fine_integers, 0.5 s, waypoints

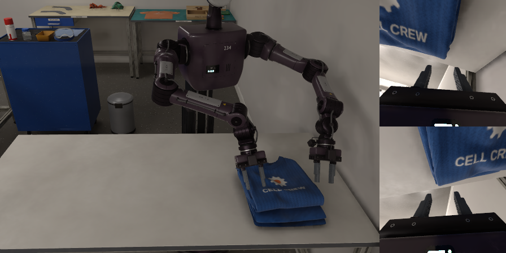R 642 -57 937, 59 1 -81, 22 96 17, 49. L 701 207 937, 52 -27 -81, 22 96 -18, 49. Base. Camera 1480 -631 1753, -81 30 -50, 34 94 1
64204,-5731,93696,3500,24936,1294,4866,70131,20664,93726,2102,25312,-3166,4927,0,0,0

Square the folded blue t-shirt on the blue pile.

64225,-5744,90831,3499,24939,1284,4866,70143,20673,90784,2101,25317,-3161,4927,10,-1,-3
